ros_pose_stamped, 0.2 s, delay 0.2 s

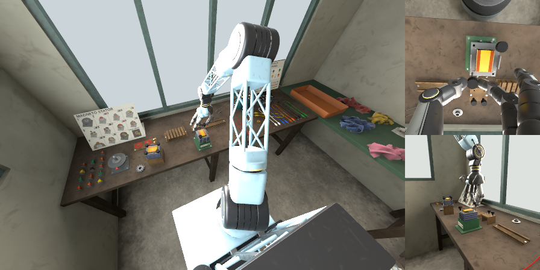R 693 -158 182, 1 2 -100, 5 100 2, 20, tips 0 -23 175, 30 98 176, 0 20 178, -30 98 176. Camera 11 171 925, 59 -27 -76, -42 -91 0
pose: {position: {x: 0.6934, y: -0.1576, z: 0.1815}, orientation: {x: 0.023, y: 1.000, z: 0.011, w: 0.004}}
gripper: {position: 0.0196}
thumb: {thumb_x: 0.0000, thumb_y: -0.0227, thumb_z: 0.1754}
index: {index_x: 0.0303, index_y: 0.0976, index_z: 0.1755}
middle: {middle_x: 0.0000, middle_y: 0.0203, middle_z: 0.1775}
ring: {ring_x: -0.0303, ring_y: 0.0976, ring_z: 0.1755}

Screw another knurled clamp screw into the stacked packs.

pose: {position: {x: 0.6928, y: -0.1575, z: 0.1715}, orientation: {x: 0.023, y: 1.000, z: 0.010, w: 0.004}}
gripper: {position: 0.0052}
thumb: {thumb_x: 0.0000, thumb_y: -0.0135, thumb_z: 0.1722}
index: {index_x: 0.0303, index_y: 0.0979, index_z: 0.1754}
middle: {middle_x: 0.0000, middle_y: 0.0055, middle_z: 0.1719}
ring: {ring_x: -0.0303, ring_y: 0.0979, ring_z: 0.1754}
